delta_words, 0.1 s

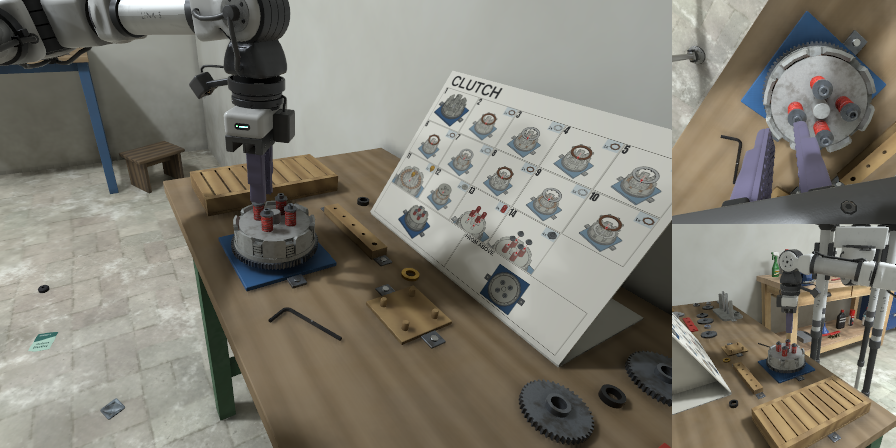R -93 256 522, 0 100 0, 17 1 99, 19. Base. Camera 392, 3 51 86, 100 -5 0

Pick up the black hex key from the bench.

R left 1 up 2 near 2 tipaway 0 B459500500
